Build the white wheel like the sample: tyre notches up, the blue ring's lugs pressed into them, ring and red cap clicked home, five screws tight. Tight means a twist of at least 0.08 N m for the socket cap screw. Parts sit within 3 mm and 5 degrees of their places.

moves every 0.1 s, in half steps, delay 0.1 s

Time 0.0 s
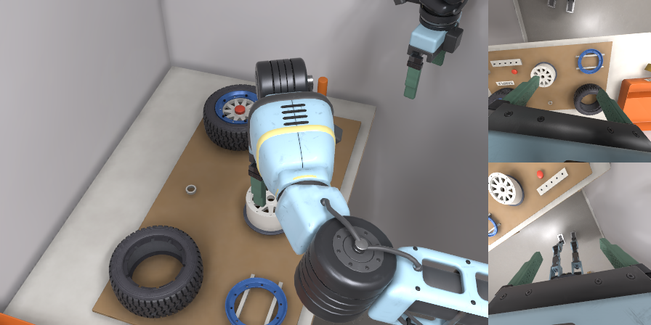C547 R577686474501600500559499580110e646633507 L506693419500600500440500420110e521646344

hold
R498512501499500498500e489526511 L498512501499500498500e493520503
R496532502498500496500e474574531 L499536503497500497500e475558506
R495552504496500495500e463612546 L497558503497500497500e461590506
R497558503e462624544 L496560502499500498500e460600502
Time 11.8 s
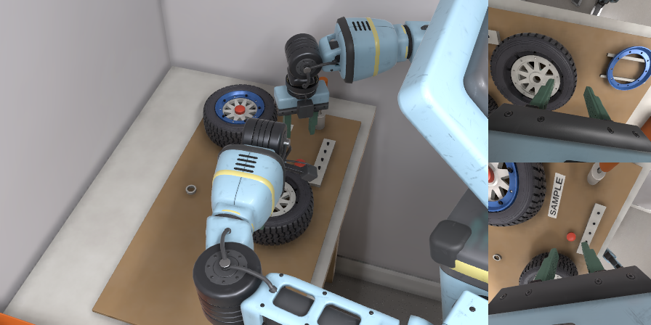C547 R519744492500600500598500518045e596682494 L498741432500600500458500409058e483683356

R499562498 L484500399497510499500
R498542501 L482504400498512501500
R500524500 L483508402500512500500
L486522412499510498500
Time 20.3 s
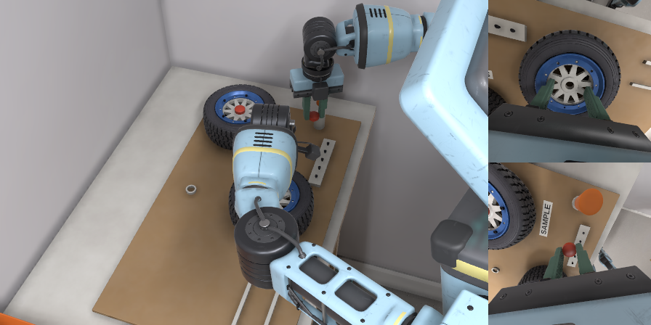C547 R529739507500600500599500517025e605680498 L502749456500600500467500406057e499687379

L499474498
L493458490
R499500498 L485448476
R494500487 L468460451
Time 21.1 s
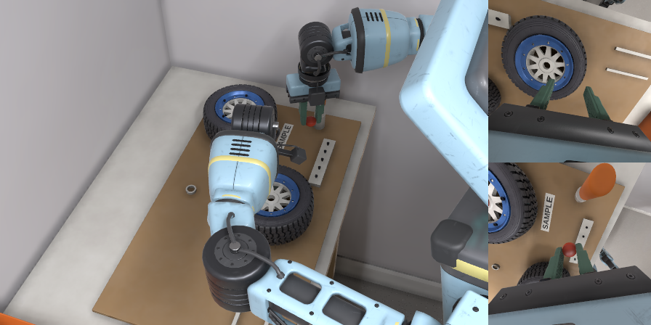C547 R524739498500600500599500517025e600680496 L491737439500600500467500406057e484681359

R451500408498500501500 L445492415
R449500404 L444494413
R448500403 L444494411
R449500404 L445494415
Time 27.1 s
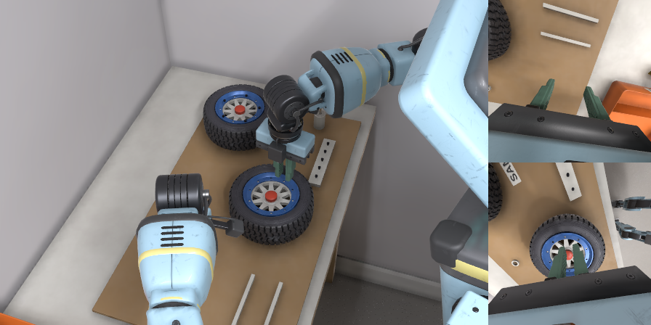C547 R511741463500600500579500438014e585681486 L465733399500600500467500406057e476679323

R526502523500578500500e527494521
R528500522500578500500
R529500524499578498500
R529502524499576498500
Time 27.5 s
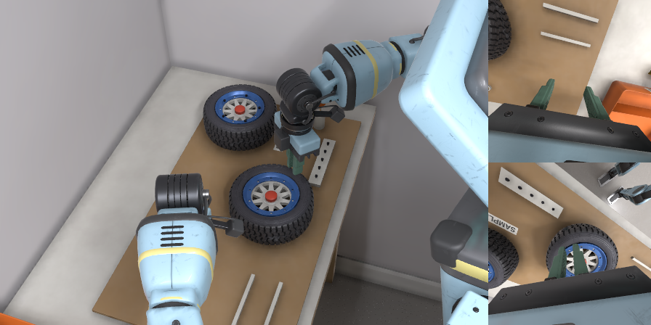C547 R518741469500600500523500403014e591681490 L465733399500600500467500406057e476679323

R528500522500576500500
R528500522500576500500
R528500522498578501500
R526502523498576501500
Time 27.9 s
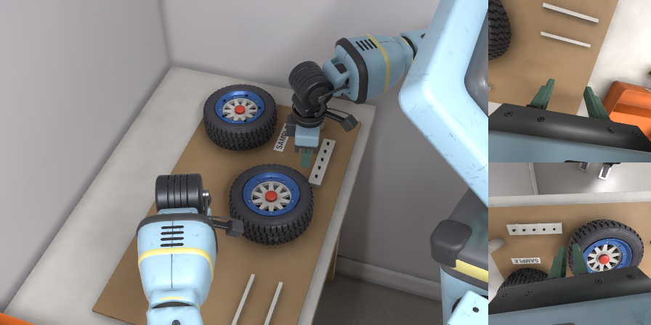C547 R524741474499600500465500406014e598681494 L465733399500600500467500406057e476679323

R526504523499576498500
R525512521499574498500
R522532519500562500500
R517552514500548500500
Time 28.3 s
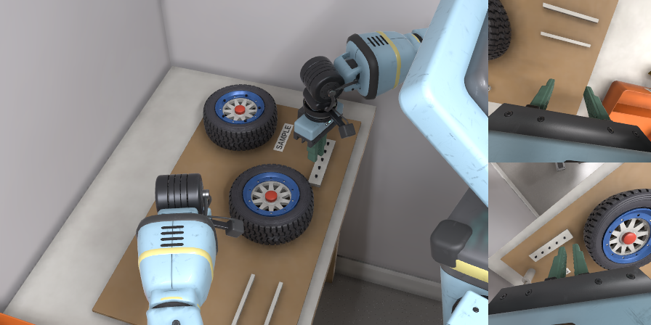C547 R529744478500600500427500432014e604683497 L465733399500600500467500406057e476679323

R510560508499530498500
R504556505500514500500
R500538500e499512498
R500522500500502500500
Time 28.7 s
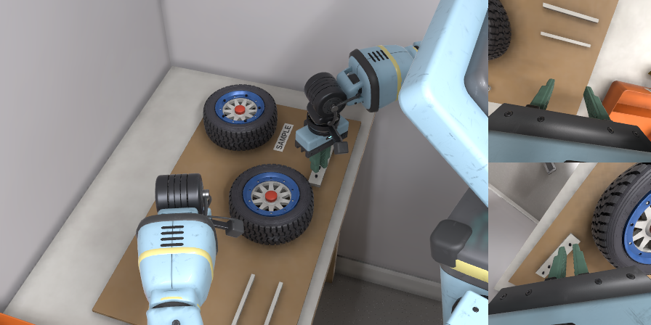C547 R531756479500600500418500443014e605689497 L465733399500600500467500406057e476679323

R500508500
hold
hold
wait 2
R500508500
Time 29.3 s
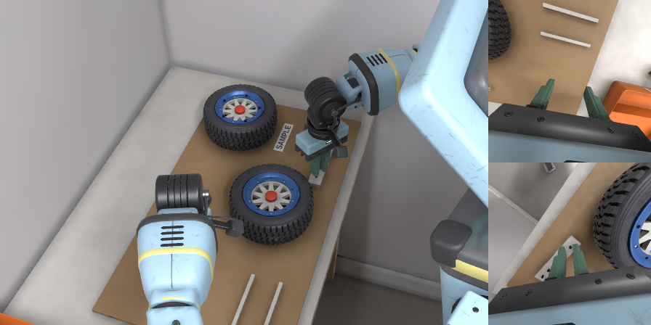C547 R531757479500600500417500444014e605689497 L465733399500600500467500406057e476679323

R500516500
R500522500
R498524501
R500522500
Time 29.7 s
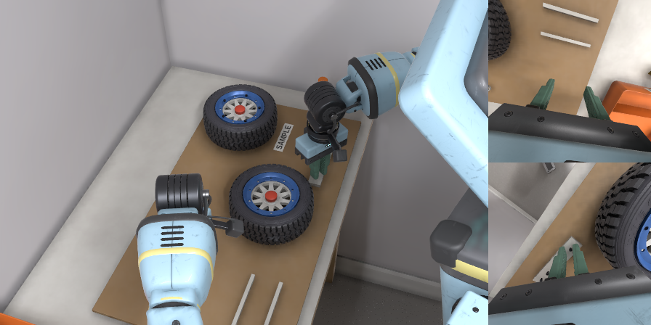C547 R530762479500600500417500444014e604691496 L465733399500600500467500406057e476679323

R500514500
hold
hold
R500500500500500500486
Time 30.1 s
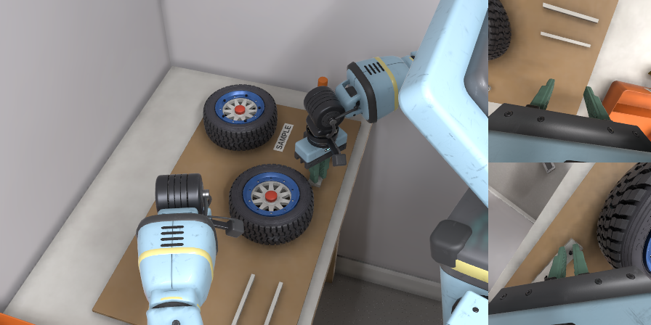C547 R531763479500600500417500444014e604692496 L465733399500600500467500406057e476679323

hold
hold
hold
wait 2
R500486500
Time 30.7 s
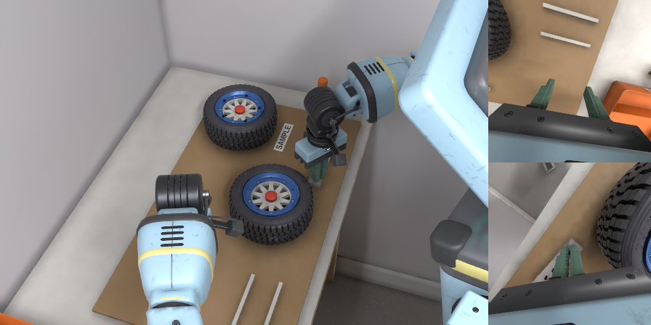C547 R531763479500600500417500444005e604692496 L465733399500600500467500406057e476679323

R500468500
R497442499
R493422494500504500500
R474416488500516500500
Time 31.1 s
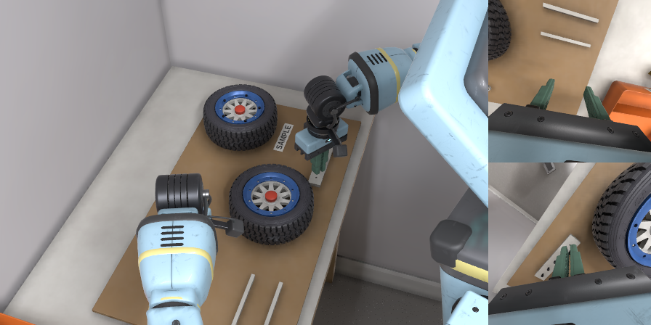C547 R529749479499600500416500446005e604686497 L465733399500600500467500406057e476679323

R455428479499530498500
R436454470499540498500
R424482465500546500500
R419494463500550500500
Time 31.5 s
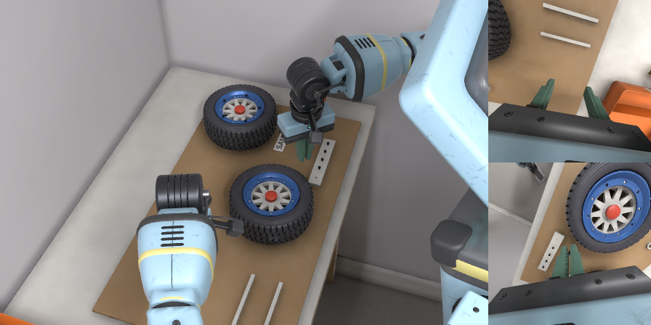C547 R514740472500600499403500476005e592682491 L465733399500600500467500406057e476679323

R425496466500548500500
R442510474501538502500
R460524481501526502500
R481528491500512500500
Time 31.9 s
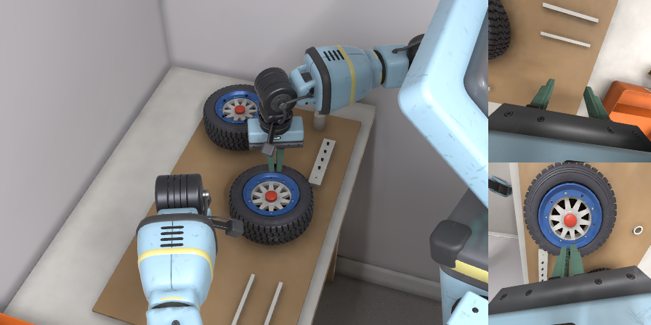C547 R503742467500600500400500500005e579684480 L465733399500600500467500406057e476679323

R495522498500504500500
hold
R500502500
hold
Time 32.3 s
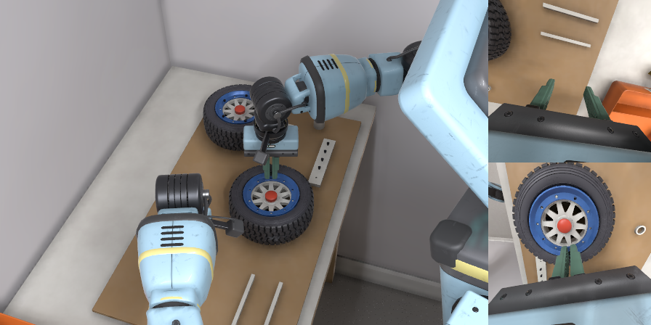C547 R503745466500600500400500502005e578685479 L465733399500600500467500406057e476679323

hold
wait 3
R501506502
R502510504
R502512504
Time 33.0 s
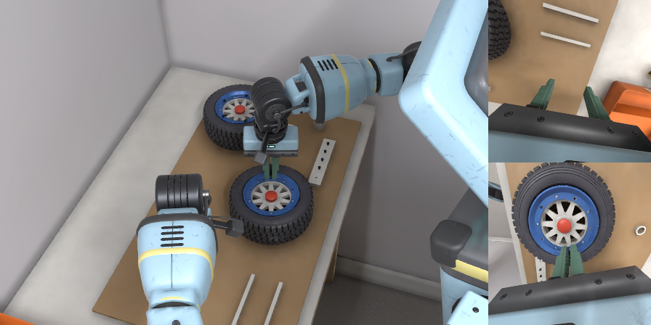C547 R503747467500600500400500502005e579686479 L465733399500600500467500406057e476679323

R501510502
R500510500
R499510498
R500508500
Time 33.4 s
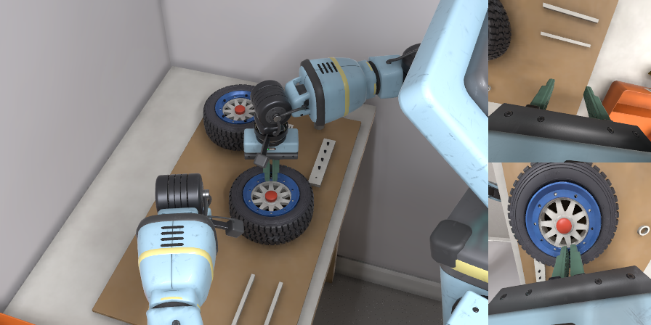C547 R503749467500600500400500502005e578687479 L465733399500600500467500406057e476679323

R500506500
hold
hold
hold
R500504500500500500510
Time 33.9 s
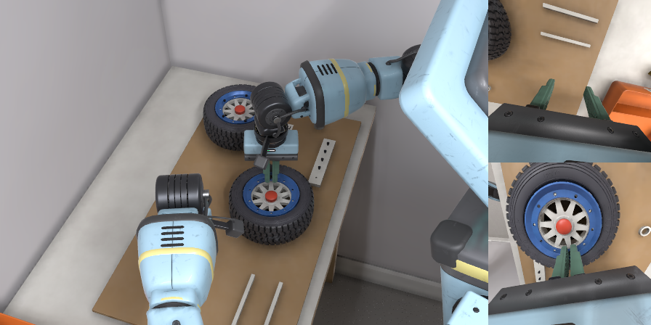C547 R503749467500600500400500502005e578687479 L465733399500600500467500406057e476679323

R500502500500500500509
R498498501
R498494501
R500484500
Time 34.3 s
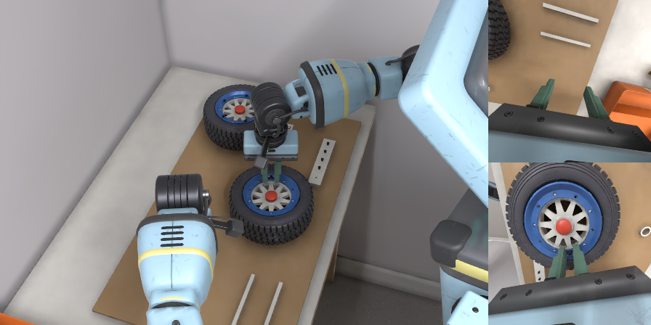C547 R503749467500600500400500502014e578687479 L465733399500600500467500406057e476679323

R503474501501498502500
R512466508500490500500
R527464516500480500500
R547476529500466500500e543480542
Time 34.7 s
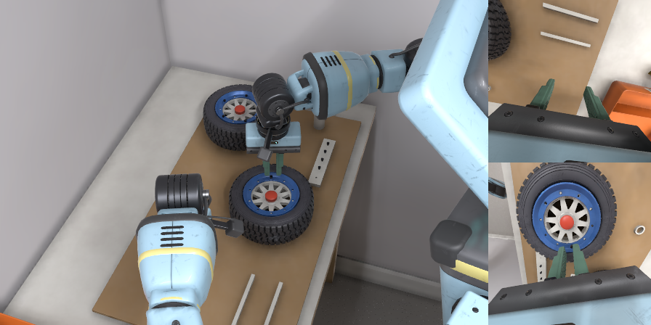C547 R505742468500600500400500494014e582683483 L465733399500600500467500406057e476679323

R560492539500454500500
R566500542500450500500
R568502541500450500500
R568506541500450500500
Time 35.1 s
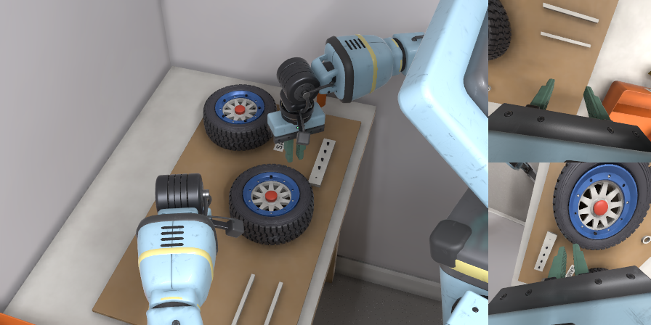C547 R520741477499600500409499458014e596682493 L465733399500600500467500406057e476679323

R562514539499452498500
R553534533499458498500
R540554525500468500500
R524560518500482500500
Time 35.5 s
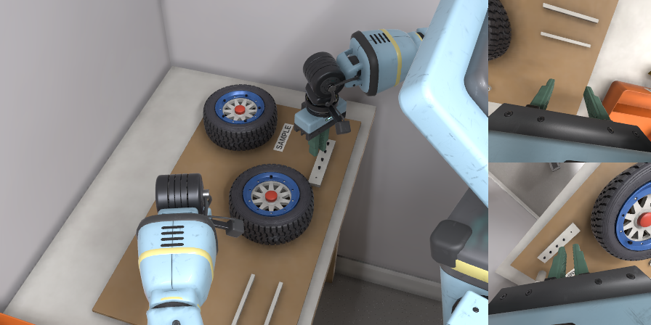C547 R532748485500600499427499432014e607685499 L465733399500600500467500406057e476679323

R510554508500492500500
R503538501
R500524500
hold
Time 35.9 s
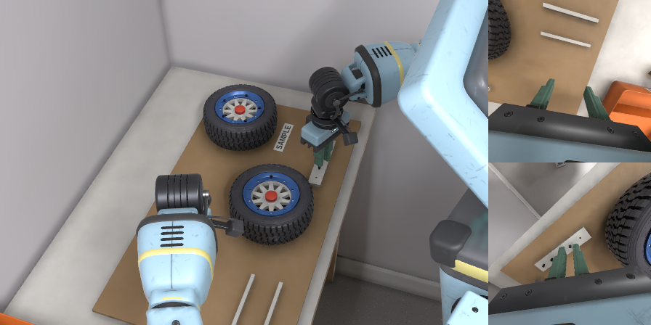C547 R533757486500600499429499429014e608689498 L465733399500600500467500406057e476679323

hold
hold
R500500500
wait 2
R500506500
R500514500
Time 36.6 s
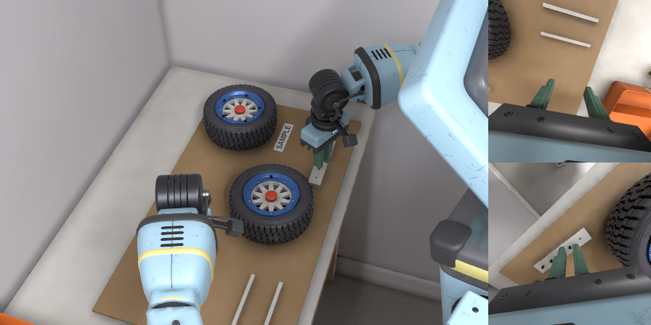C547 R533758486500600499429499429014e608689498 L465733399500600500467500406057e476679323

R500522500
R500524500
R502520499
R502512499
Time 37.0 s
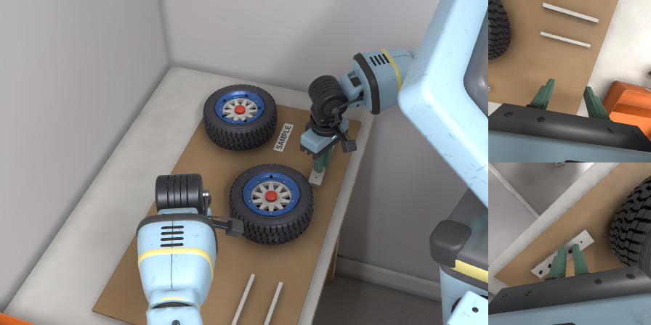C547 R533762486500600499429499429014e608692498 L465733399500600500467500406057e476679323

hold
hold
R500500500500500500486
hold
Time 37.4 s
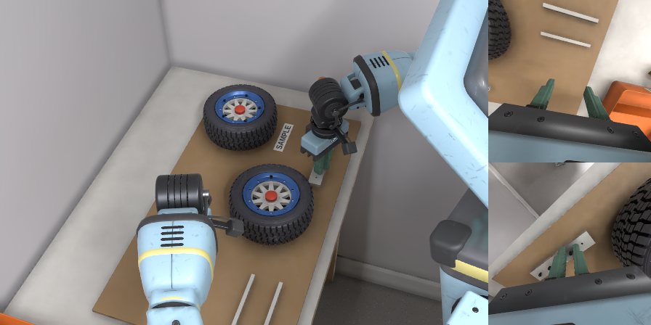C547 R533763486500600499429499429009e608692498 L465733399500600500467500406057e476679323

hold
hold
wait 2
R500486500
R498468501
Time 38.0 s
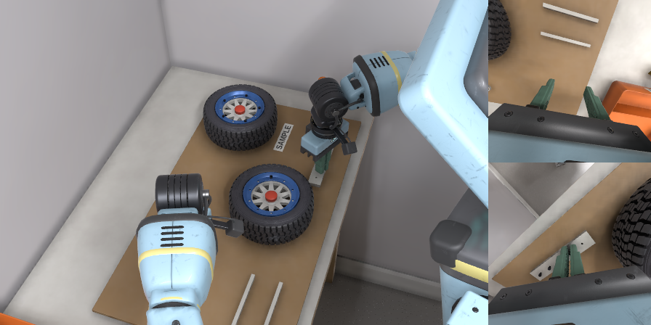C547 R533762486500600499429499429005e608691498 L465733399500600500467500406057e476679323

R497440499500498500500
R493420494e495456504
R472416482502490499500
R448430464502482499500
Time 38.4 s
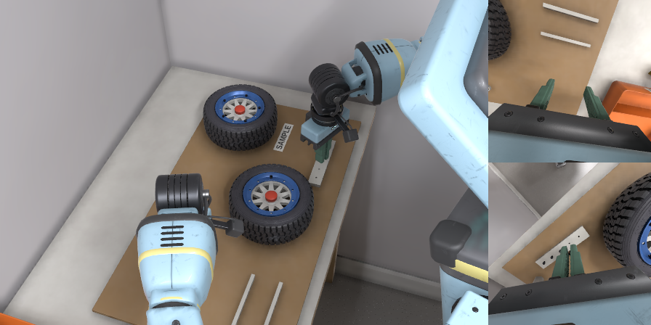C547 R530746484499600500432500427005e606683498 L465733399500600500467500406057e476679323

R429458451499478498500
R416482446500474500500
R412494444501472502500
R414496443501472502500
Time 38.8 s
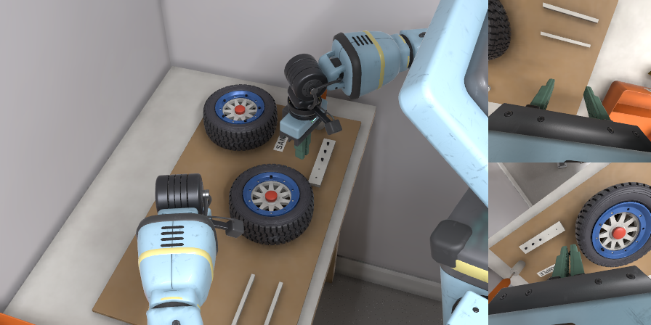C547 R513740473500600500447500415005e588681488 L465733399500600500467500406057e476679323

R414496443500472500500
R418500446500474500500
R433512456501480502500
R455526470501486502500
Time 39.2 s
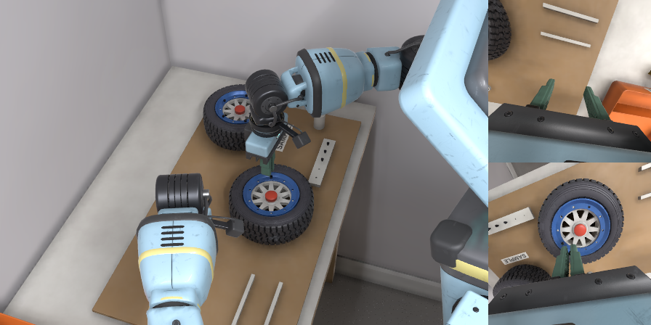C547 R495741461501600500464500407005e572681472 L465733399500600500467500406057e476679323

R476528487501492502500
R493518499
R500510500
R500504500
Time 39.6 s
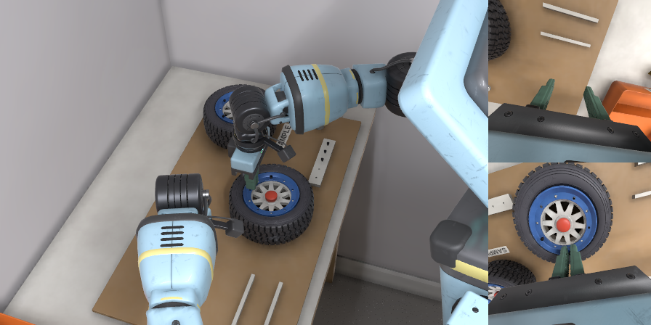C547 R493745459500600500468500405005e569684468 L465733399500600500467500406057e476679323

hold
hold
hold
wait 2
R501504502
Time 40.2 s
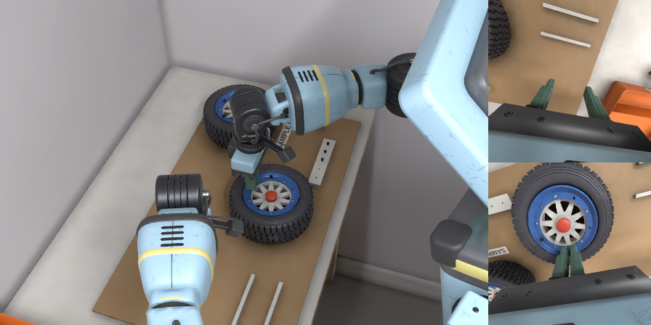C547 R492745459500600500468500405005e569684468 L465733399500600500467500406057e476679323

R502510504
R503512503
R501510502
R500510500
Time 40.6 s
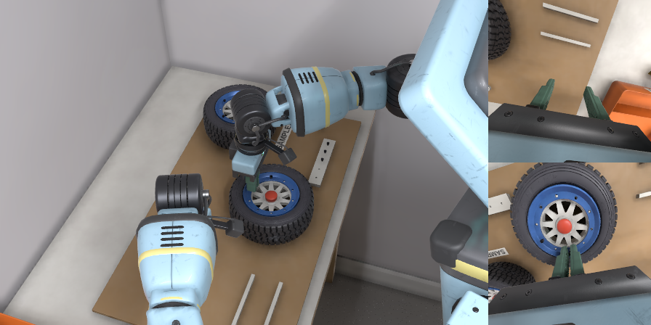C547 R493747460500600500467500405005e569685468 L465733399500600500467500406057e476679323

R499510498
R500508500
R500506500
hold
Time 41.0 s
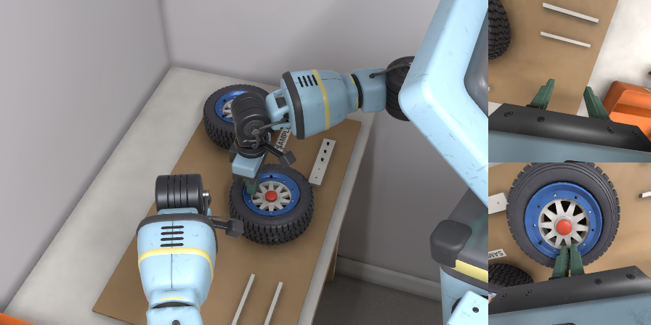C547 R493749459500600500467500405005e569686468 L465733399500600500467500406057e476679323

hold
hold
R500502500500500500510
R500500500500500500509
R500496500
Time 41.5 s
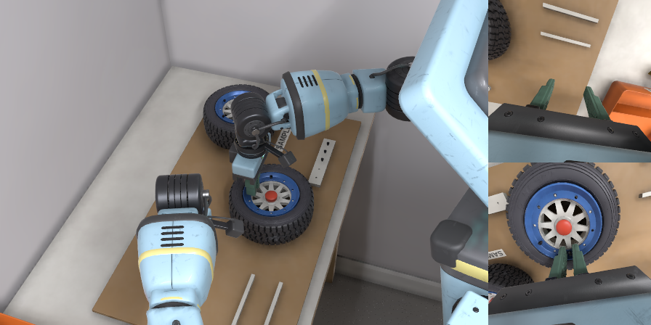C547 R493749459500600500467500405014e569686468 L465733399500600500467500406057e476679323

R500492500
R500484500
R503474503500498500500
R516466515500492500500
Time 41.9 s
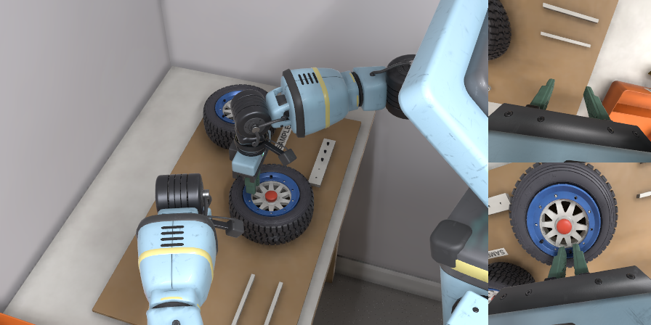C547 R493745460500600500468500405014e569684469 L465733399500600500467500406057e476679323

R532466527500484500500
R553480544500474500500
R567494555500466500500
R574502560499462498500
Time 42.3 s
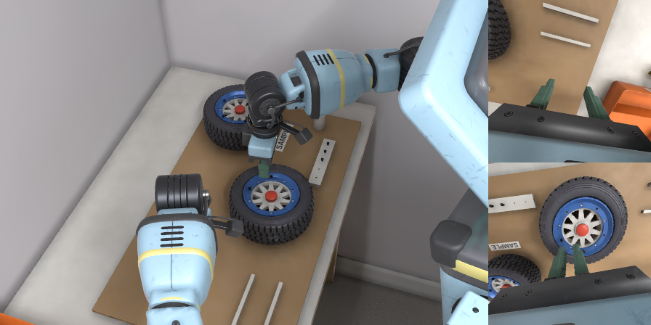C547 R506741470499600500490500400014e580681481 L465733399500600500467500406057e476679323

R574500560499462498500
R574500560500464500500
R573502559500464500500
R573506559500464500500
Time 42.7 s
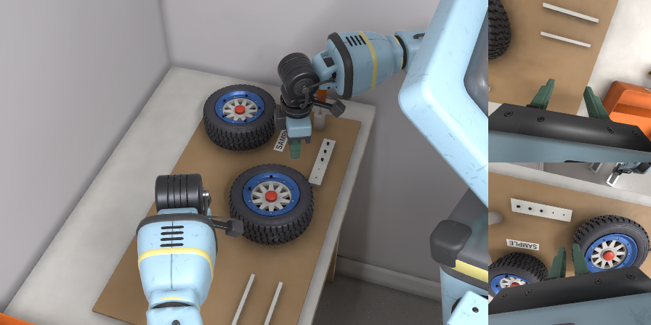C547 R520741482499600500515500401014e597681494 L465733399500600500467500406057e476679323

R572512559499464498500
R560530549499470498500
R546552538500476500500
R528560522500486500500
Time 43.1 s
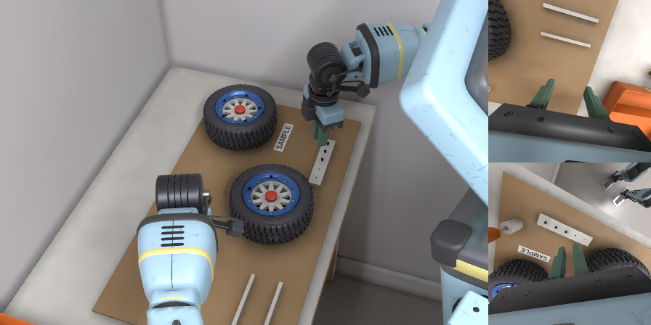C547 R535749493500600499539500408014e610684500 L465733399500600500467500406057e476679323

R514558511502494499500
R503542503e499510498
R500524500
R498508501
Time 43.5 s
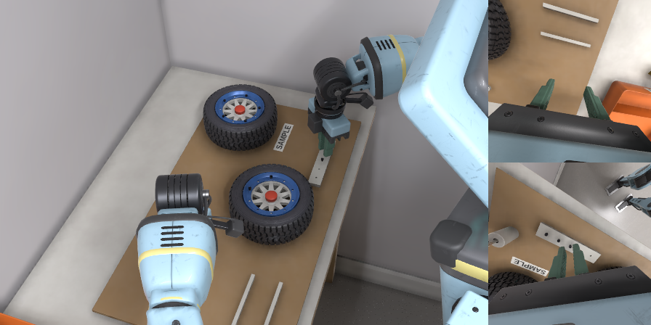C547 R536757494500600500540500409014e611687500 L465733399500600500467500406057e476679323

R500504500
hold
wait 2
R500506500
R502514499
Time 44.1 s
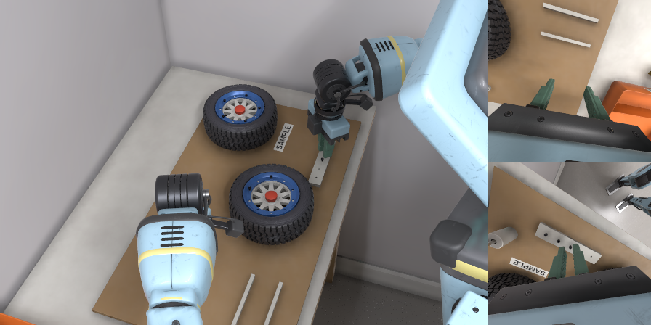C547 R536758494500600500540500408014e611688499 L465733399500600500467500406057e476679323

R502522499
R500524500
R500518500
R500510500
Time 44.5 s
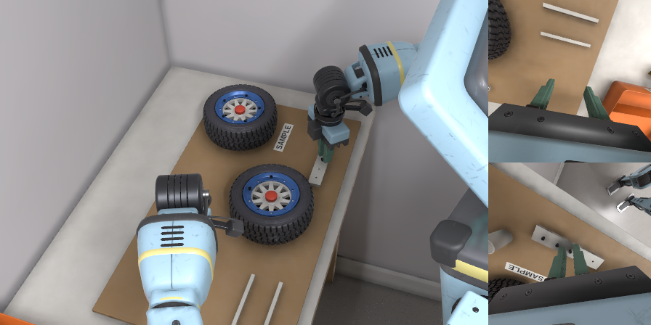C547 R536762494500600500540500409014e611690499 L465733399500600500467500406057e476679323

R501506502
hold
R500500500
R500500500500500500486
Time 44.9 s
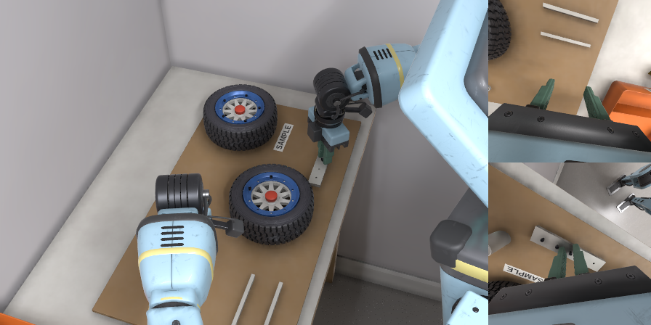C547 R536763494500600500540500408014e611690499 L465733399500600500467500406057e476679323

hold
hold
hold
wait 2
R500486500
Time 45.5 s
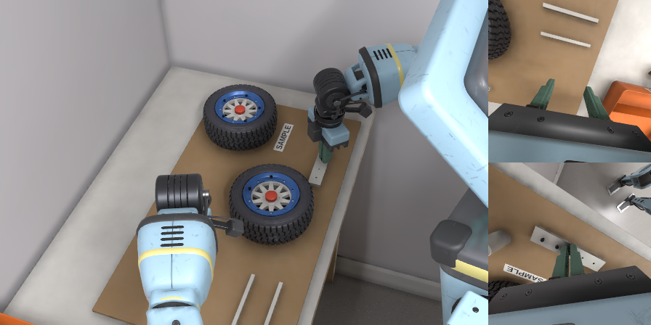C547 R536763494500600500540500409005e611690499 L465733399500600500467500406057e476679323

R500468500
R498440496
R494418492500496500500
R477416473500490500500
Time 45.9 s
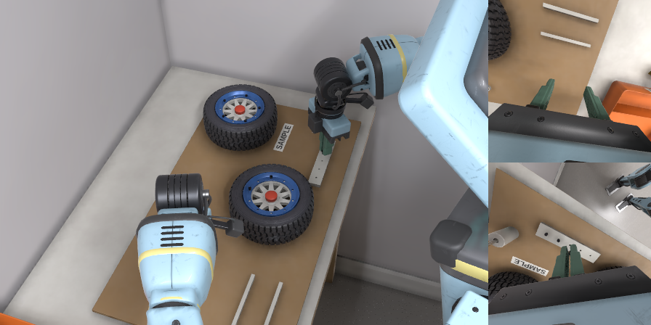C547 R535751494500600500541501409005e611685500 L465733399500600500467500406057e476679323

R459430450499486498500
R442456432499480498500
R433482423500476500500
R433496421500476500500
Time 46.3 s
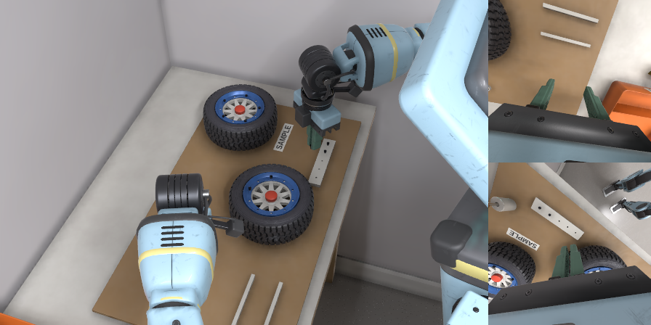C547 R524741480501600500554500416005e599681495 L465733399500600500467500406057e476679323

R432498419501476502500
R432498419501474502500
R431498417500474500500
R432498419498476501500
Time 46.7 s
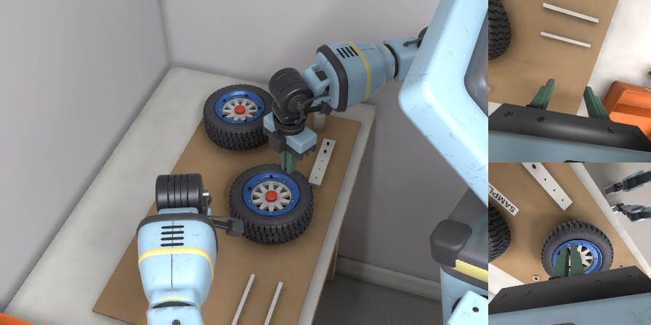C547 R506740460501600500571499430005e582681483 L465733399500600500467500406057e476679323

R436500424499476503500
R447512438501480502500
R463524458500486500500
R482526480500494500500
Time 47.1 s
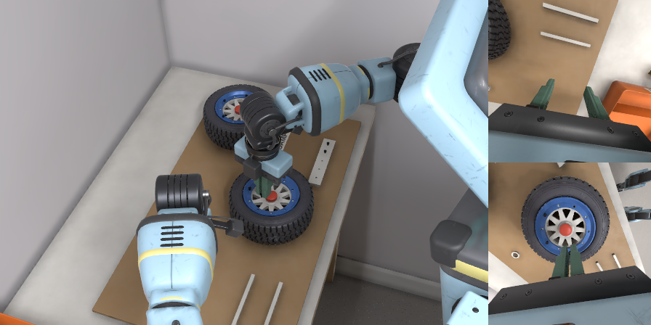C547 R496743447501600500580499440005e570683470 L465733399500600500467500406057e476679323

R495520494
R500510500
hold
hold
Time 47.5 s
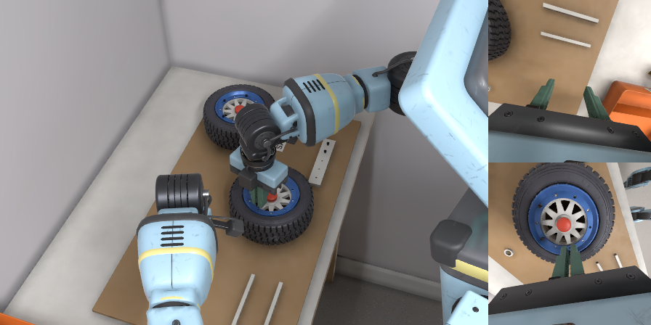C547 R496745447500600500580500440005e570684469 L465733399500600500467500406057e476679323

hold
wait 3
R501506502
R501510502
R499512503
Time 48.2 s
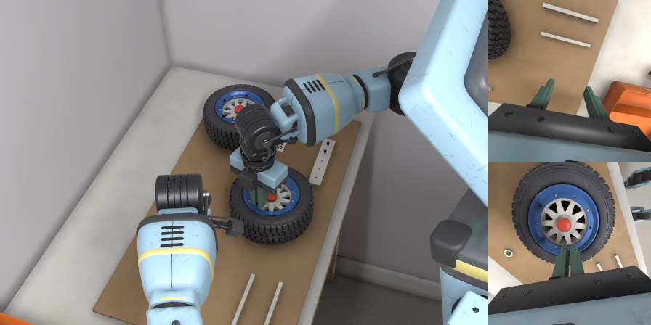C547 R496746448500600500580500439005e570685469 L465733399500600500467500406057e476679323

R498510501
R500510500
R500508500
R500508500
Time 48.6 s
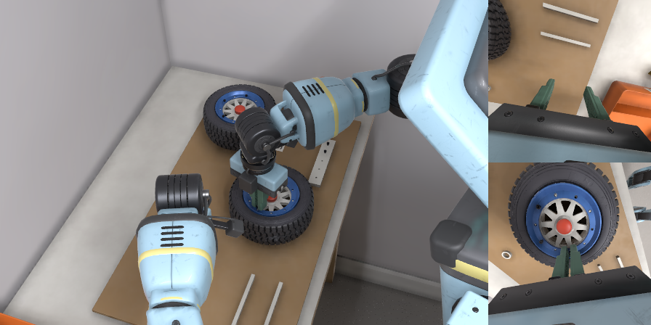C547 R496749448500600500580500439005e570686469 L465733399500600500467500406057e476679323

R500506500
R500504500
hold
hold
R500500500500500500510
